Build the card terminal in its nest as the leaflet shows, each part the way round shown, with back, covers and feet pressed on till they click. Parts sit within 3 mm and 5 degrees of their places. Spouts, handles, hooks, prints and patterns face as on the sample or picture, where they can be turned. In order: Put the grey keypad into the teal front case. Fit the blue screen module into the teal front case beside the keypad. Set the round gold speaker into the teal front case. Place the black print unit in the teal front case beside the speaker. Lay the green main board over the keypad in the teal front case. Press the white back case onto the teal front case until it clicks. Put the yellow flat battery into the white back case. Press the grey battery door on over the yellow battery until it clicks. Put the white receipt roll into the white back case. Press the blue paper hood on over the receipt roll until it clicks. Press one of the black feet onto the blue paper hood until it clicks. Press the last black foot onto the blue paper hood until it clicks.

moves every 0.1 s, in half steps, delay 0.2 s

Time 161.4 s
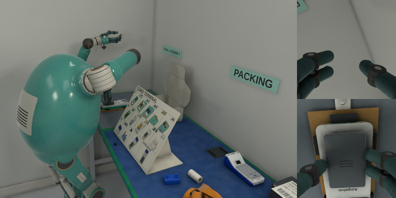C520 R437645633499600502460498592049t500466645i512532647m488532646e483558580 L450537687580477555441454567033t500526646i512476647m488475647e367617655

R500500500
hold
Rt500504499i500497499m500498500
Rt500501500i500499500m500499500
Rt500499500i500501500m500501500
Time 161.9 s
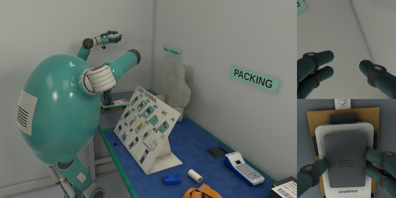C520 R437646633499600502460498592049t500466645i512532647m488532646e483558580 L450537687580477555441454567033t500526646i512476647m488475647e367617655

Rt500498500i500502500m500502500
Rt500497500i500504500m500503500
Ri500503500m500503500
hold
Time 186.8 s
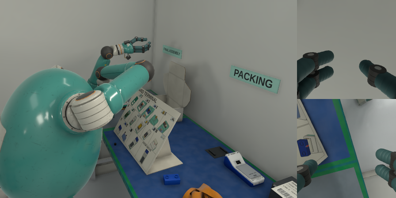C520 R448630536500600500401500484076t500453646i512546647m488546647e500554484 L503537590591477534459454579033t500526646i512476647m488475647e415617580

B482466484
B483467485
B484469485
B485471486
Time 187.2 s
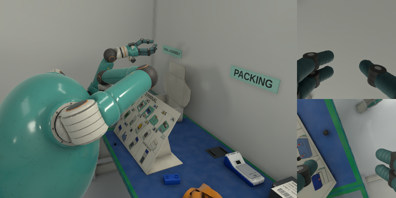C520 R453630516500600500401500489076t500453646i512546647m488546647e502554462 L511538568593477530463454581033t500526646i512476647m488475647e422617562

B486473487
B488475488
B489477489
B490480491
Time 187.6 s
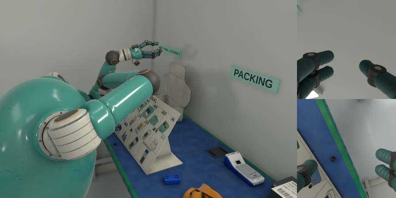C520 R457630500500600501400500493076t500453646i512546647m488546647e504554444 L517537550594477526467454582033t500526646i512476647m488475647e428617548

B491482492
B492485493
B494488494
B496491495
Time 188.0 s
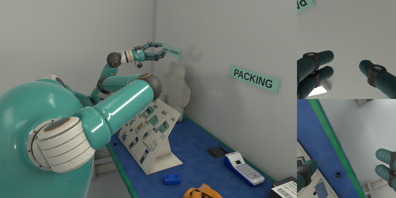C520 R459630489500600501400500496076t500453646i512546647m488546647e504554432 L520537537595477523469454583033t500526646i512476647m488475647e432617537

B497494497
B498497499
hold
hold
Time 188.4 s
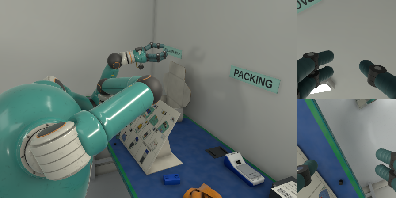C520 R460630484500600501400500497076t500453646i512546647m488546647e504554426 L522537530595477521470454584033t500526646i512476647m488475647e433617533

hold
hold
hold
R511486488
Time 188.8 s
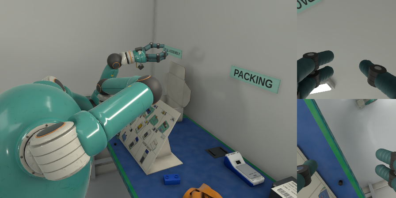C520 R460630484500600500400500497076t500453646i512546647m488546647e504554426 L522537531595477521470454584033t500526646i512476647m488475647e433617532

R526476472500498500500
R540480448
R549492430499496502500
R558504418499496502500e566490428
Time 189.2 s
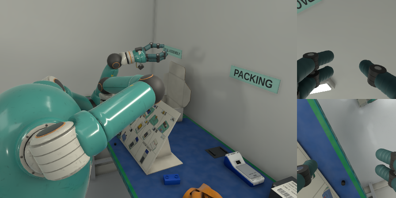C520 R463627481500600501400500497076t500453646i512546647m488546647e507553423 L522537531595477521470454584033t500526646i512476647m488475647e433617532

R567510416500496500500e564492420
R577514419498496499500e561500415
R583516426498496501500e554506413
R591522437498496501500e547512413
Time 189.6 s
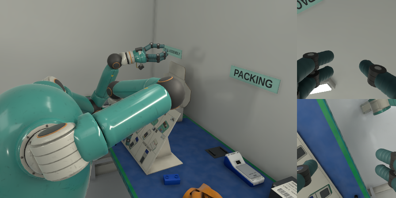C520 R475627465499600501400499494076t500453646i512546647m488546647e521551407 L522538530595477521470454584033t500526646i512476647m488475647e433617532

R596520448498496499500
R603524461498496499500
R606524472500496500500
R608526482500496500500
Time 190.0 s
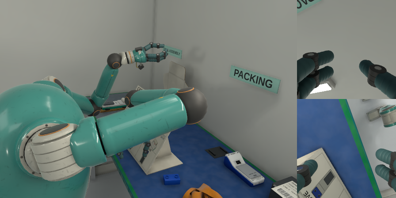C520 R494631451499600500400499491076t500453646i512546647m488546647e532553389 L522537530595477521470454584033t500526646i512476647m488475647e433617532

R606528490498496499500e511520466
R599534499498496499500e506522483
R587536506500496500500e505526495
R563542506500496500500
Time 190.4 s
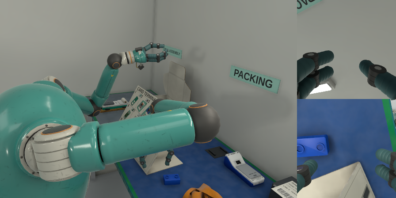C520 R518637446498600500401498488076t500453646i512546647m488546647e536558377 L522537530595477521470454584033t500526646i512476647m488475647e433617532

R538540506
R517524505
hold
R500500500501500498500
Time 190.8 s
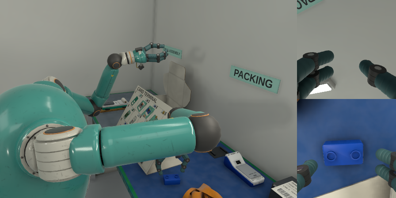C520 R532645447497600500401497486076t500453646i512546647m488546647e537564377 L522537530595477521470454584033t500526646i512476647m488475647e433617532

hold
R500502500
R498514499
R496526499500502500500
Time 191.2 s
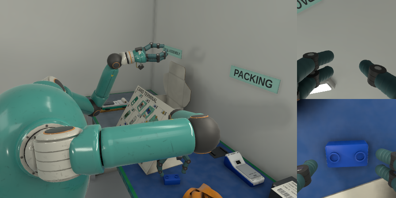C520 R533646448498600500401498485076t500453646i512546647m488546647e537565377 L522537530595477521470454584033t500526646i512476647m488475647e433617532

R498530499
R500528500
R498524499
R498518499
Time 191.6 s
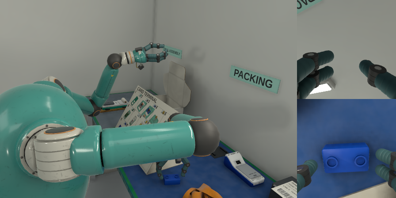C520 R532651448498600500401498486076t500453646i512546647m488546647e537567377 L522538530595477521470454584033t500526646i512476647m488475647e433617532

hold
R502502501
hold
R500500500
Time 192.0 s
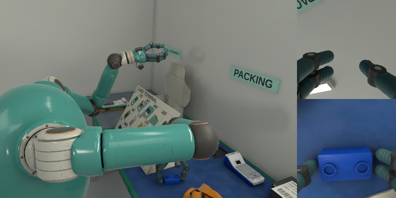C520 R532655447498600500401498486076t500453646i512546647m488546647e537570378 L522537530595477521470454584033t500526646i512476647m488475647e433617532

Rt500504500i500496500m500496500
Rt500505500m500495500
Ri500495500m500495500
Rt500504500i500495500m500495500
Rt500504500i500495500m500495500
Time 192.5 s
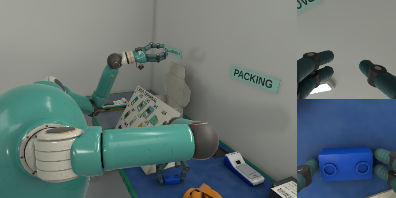C520 R532655448498600500401498486071t500456646i512543647m488544647e537570378 L522537530595477521470454584033t500526646i512476647m488475647e433617532

Rt500505500i500495500m500495500
Rt500500499i500500499m500499500
Rt500504499i500497499m500497499
Rt500509499i500494499m500494499
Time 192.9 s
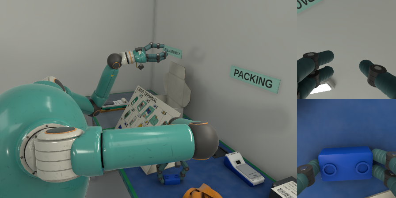C520 R532655448498600500401498486063t500459646i512539647m488539647e537570378 L522537530595477521470454584033t500526646i512476647m488475647e433617532

Rt500512498i500491499m500492499
hold
Rt500512498i500490499m500490499
hold
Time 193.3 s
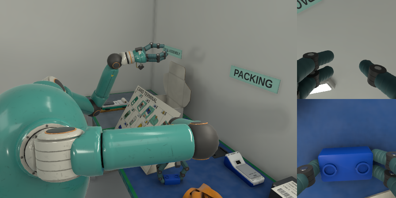C520 R532655448498600500401498486061t500460645i512539646m488539646e537570378 L522537530595477521470454584033t500526646i512476647m488475647e433617532

hold
R500494500
R500488500
R500480500
R500474500
R500454500502500499500e500468492
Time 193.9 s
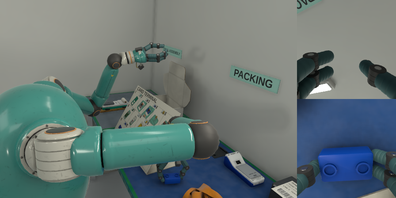C520 R532653448498600500401498486061t500460645i512538646m488538646e537569377 L522537530595477521470454584033t500526646i512476647m488475647e433617532

R500434500503500497500e500454485
R500414500505500495500e497446481
R498404499505500495500e495446478
R500396500505500495500e494442476
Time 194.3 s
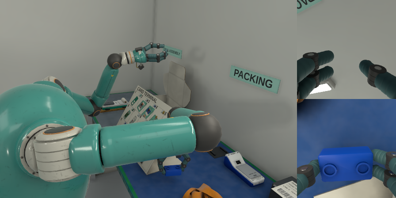C520 R532641448500600502401501486061t500460645i512538646m488538646e537563376 L522537530595477521470454584033t500526646i512476647m488475647e433617532

R499400498505502495500e491446477
R500396500505500495500e489446479
R500392500507500496500e487446480
R500400500505500495500e486452482
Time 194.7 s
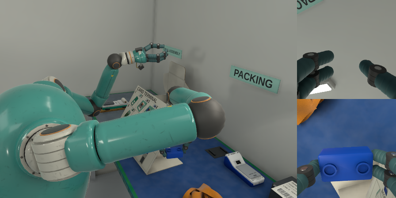C520 R532619447504600506401505487061t500460645i512538646m488538646e536551371 L522537530595477521470454584033t500526646i512476647m488475647e433617532

R500396500506500493500e483450485
R500398500506500493500e483454487
R500400500505500495500e483458487
R500396500507500496500e479454493
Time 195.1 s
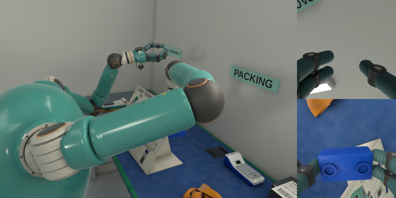C520 R532597447509599511401510487061t500460645i512538646m488538646e532539366 L522537530595477521470454584033t500526646i512476647m488475647e433617532

R500398500505500495500
R500402500505500495500
R500410500505500495500
R500428500505500495500
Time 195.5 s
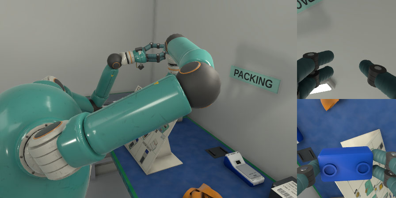C520 R532574447512598516402514487061t500460645i512538646m488538646e528530364 L522537530595477521470454584033t500526646i512476647m488475647e433617532

R500446500
R500470500
R500490500501500498500
hold
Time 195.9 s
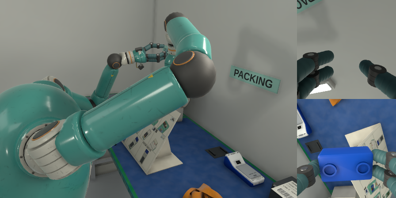C520 R532560447515597519402517488061t500460645i512538646m488538646e525525364 L522537530595477521470454584033t500526646i512476647m488475647e433617532

hold
hold
B501502501
B502504502
B504507504
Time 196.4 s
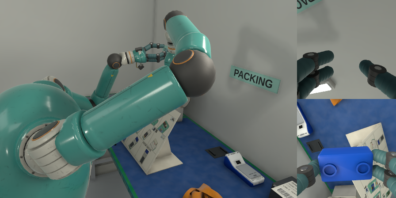C520 R532560447515597519402518488061t500460645i512538646m488538646e525524364 L522537530595477521470454584033t500526646i512476647m488475647e433617532

B505510505
B506514507
B508516508
B510519510
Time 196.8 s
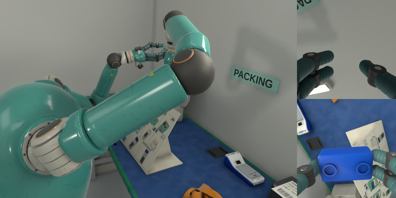C520 R532560451515597520402518487061t500460645i512538646m488538646e526524369 L521537534595477522469454583033t500526646i512476647m488475647e432617535

B511521511
B511524512
B512526513
B514529515
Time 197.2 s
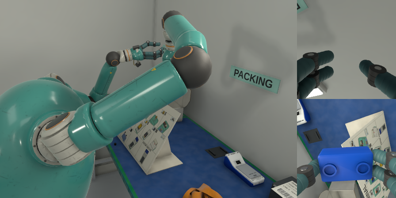C520 R531560464515597520403518484061t500460645i512538646m488538646e527524381 L518537546594477525467454583033t500526646i512476647m488475647e429617545

B515531516
B516533517
B517534518
B517536519
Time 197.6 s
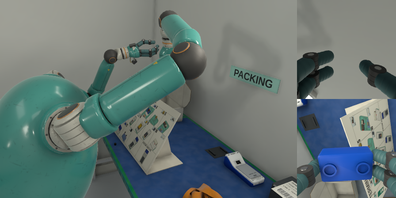C520 R528560482514597521404518480061t500460645i512538646m488538646e528524399 L512537564593477529463454581033t500526646i512476647m488475647e423617558

B518537519
B518538519
B519539520
B519540521
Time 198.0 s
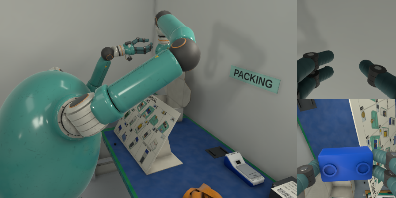C520 R524560505513597521405518475061t500460645i512538646m488538646e529524422 L503537586591477534459454579033t500526646i512476647m488475647e415617575

B519540521
B519540521
B519540521
B519540520
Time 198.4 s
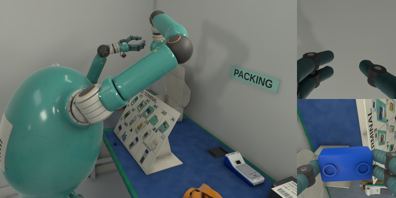C520 R519560530511597522407518469061t500460645i512538646m488538646e528524447 L492538610589477540454454576033t500526646i512476647m488475647e405617594

B519539520
B519539520
B518538519
B518537519
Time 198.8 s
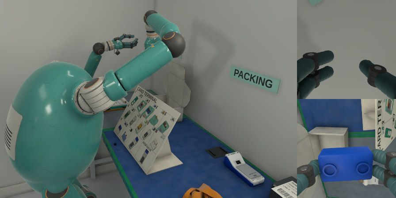C520 R511560555510597523409518463061t500460645i512538646m488538646e526524473 L480537633586477545450454573033t500526646i512476647m488475647e394617612

B517535518
B516533517
B515531516
B514529516
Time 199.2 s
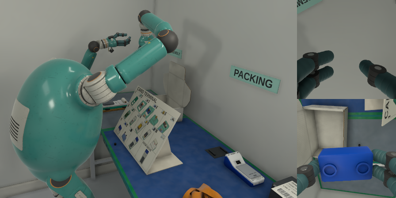C520 R503560578509597523411518458061t500460645i512538646m488538646e522524497 L467538654584477550445454570033t500526646i512476647m488475647e382617627

B513527514
B512526513
B511523512
B510520511
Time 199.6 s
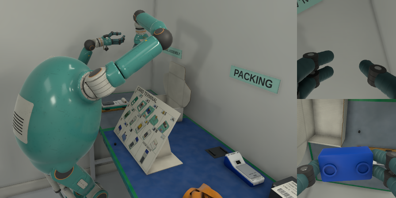C520 R495560596508597523413518454061t500460645i512538646m488538646e518524516 L456537670581477554442454568033t500526646i512476647m488475647e372617640

B509517509
B507515507
B506512506
B505509504
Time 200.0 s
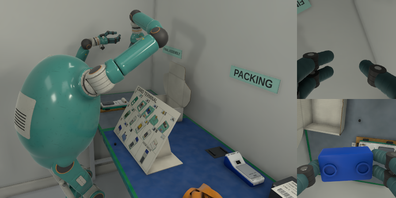C520 R489560608507597524415518451061t500460645i512538646m488538646e515524529 L448538681579477557440454566033t500526646i512476647m488475647e365617648

B503505503
B501502502
hold
hold
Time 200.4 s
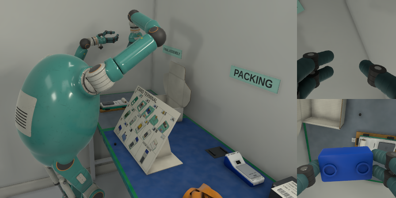C520 R487560614506597524415518450061t500460645i512538646m488538646e513524535 L444538686578477558439454565033t500526646i512476647m488475647e362617652

hold
hold
R494492508499508502500
R488486516497518500500
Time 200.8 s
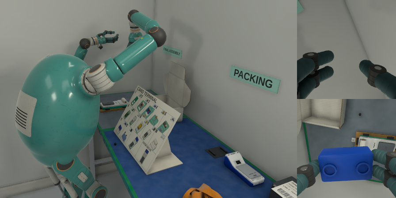C520 R486560614506597524416518450061t500460645i512538646m488538646e513524535 L444537686578477558439454565033t500526646i512476647m488475647e362617652

R479502529497526500500
R472526539496530502500
R470546545496534502500
R471554543496538502500
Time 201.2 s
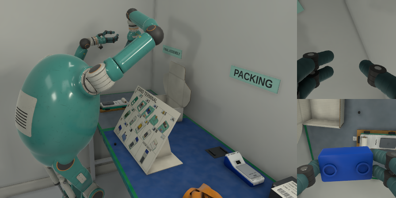C520 R484559617508597521410517459061t500460645i512538646m488538646e510523540 L444537686578477558439454565033t500526646i512476647m488475647e362617652

R471558540495540503500e466510550
R472558539496538505500
R473560537498538503500
R474564536496538505500
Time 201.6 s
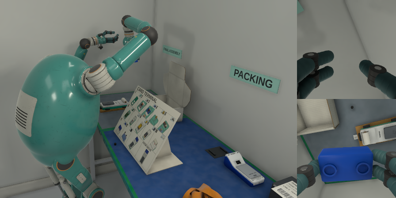C520 R478570626511598515402514485061t500460645i512538646m488538646e503525551 L444537686578477558439454565033t500526646i512476647m488475647e362617652

R476562534498538506500
R478564531499538504500
R479566529499538504500e474528536
R481566528498538506500e474528533
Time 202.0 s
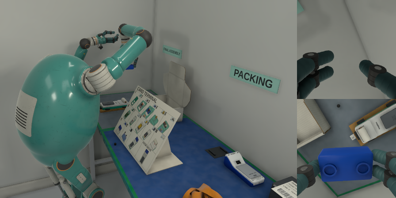C520 R472583634511599509401510513061t500460645i512538646m488538646e497531561 L444538686578477558439454565033t500526646i512476647m488475647e362617652

R482568526498540506500
R484572523498540506500
R487570520501538506500
R490572515501538506500
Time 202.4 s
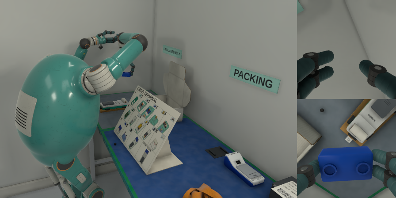C520 R468598640509600503409507541061t500460645i512538646m488538646e491538569 L444538686578477558439454565033t500526646i512476647m488475647e362617652

R493574512501538506500e492536517
R493576509501538506500
R494574508502538507500
R496576505502538507500
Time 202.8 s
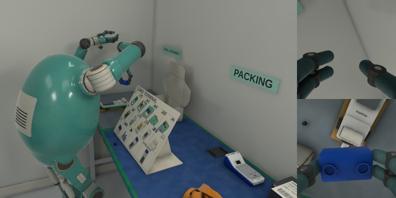C520 R465614644505600501425504566061t500460645i512538646m488538646e489547574 L444537686578477558439454565033t500526646i512476647m488475647e362617652

R500570503502536504500
R499562502502532504500e501528506
R499554502502526504500
R500540500502520504500
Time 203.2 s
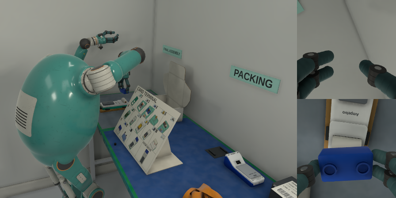C520 R464629645501600501446500584061t500460645i512538646m488538646e489556576 L444538686578477558439454565033t500526646i512476647m488475647e362617652

R501522498502512501500
hold
hold
hold
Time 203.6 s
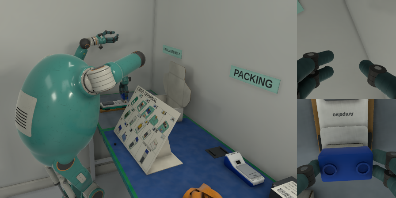C520 R464638645499600502460498592061t500460645i512538646m488538646e490560577 L444537686578477558439454565033t500526646i512476647m488475647e362617652

R500510500
R498522499
R498524499
R499516502
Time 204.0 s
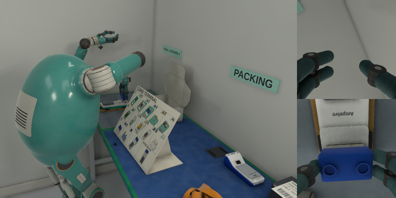C520 R464640645499600502460498592061t500460645i512538646m488538646e490560577 L444537686578477558439454565033t500526646i512476647m488475647e362617652

R500512500501500498500
R500512500
R501508498
hold
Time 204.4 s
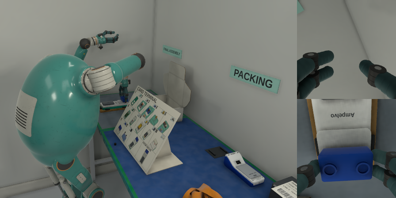C520 R464643645500600502460498592061t500460645i512538646m488538646e489563577 L444537686578477558439454565033t500526646i512476647m488475647e362617652

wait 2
R500504500t500521497i500483498m500483497
R500508500t500534490i500473494m500473493
R500512500t500540487i500469492m500469491
R500516500t500540486i500468492m500468491
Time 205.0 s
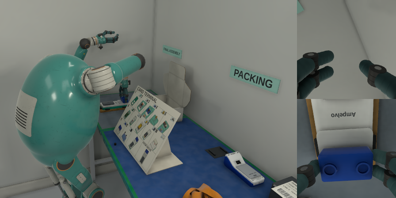C520 R464644645500600502460498592060t500460645i512538646m488538646e489563577 L444537686578477558439454565033t500526646i512476647m488475647e362617652

R500520500
R500522500
R500522500m500469492
hold
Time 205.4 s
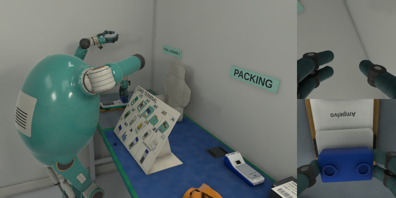C520 R464645645500600503460498592059t500461645i512538646m488537646e489564577 L444537686578477558439454565033t500526646i512476647m488475647e362617652

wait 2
R500508500t500531491i500476495m500476495
R500494500t500511498i500491499m500492499
R500488500t500499500i500501500m500501500e501486498
R500480500t500498500i500502500m500502500e498480499
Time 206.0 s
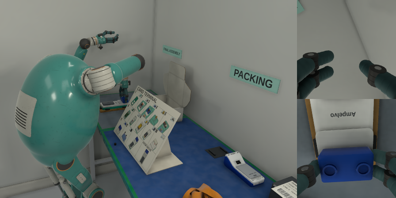C520 R464645645500600502460498592059t500461645i512538646m488538646e489564577 L444538686578477558439454565033t500526646i512476647m488475647e362617652

R500468500t500497500i500503500m500503500
R500462500t500497500i500504500m500504500
R498476499t500495500i500505500m500505500
hold
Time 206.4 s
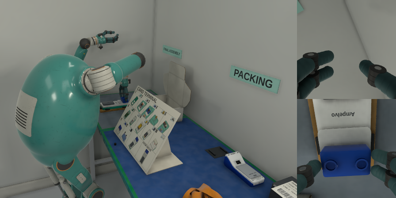C520 R464641645500600503460498592065t500458645i512540646m488540646e490561577 L444537686578477558439454565033t500526646i512476647m488475647e362617652

hold
hold
Rt500500501m500501501
R500500500t500509501i500492501m500492501
